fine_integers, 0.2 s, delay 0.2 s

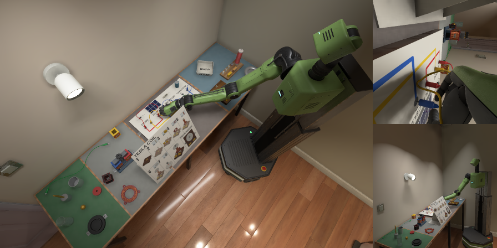R 738 -269 58, 58 -62 -53, 73 68 0, 8, tips 18 30 107, 18 63 108, 6 43 74, -10 40 66. Base. Camera 702 442 1238, -9 -43 -90, -98 18 1
73821,-26950,5772,8659,19870,-4788,775,1762,3048,10654,1818,6329,10799,610,4315,7408,-995,4012,6597,0,0,0

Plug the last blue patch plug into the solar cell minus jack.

73764,-26807,5870,8677,19855,-4814,779,1768,3008,10674,1814,6344,10806,567,4328,7421,-993,4012,6609,-2,0,0
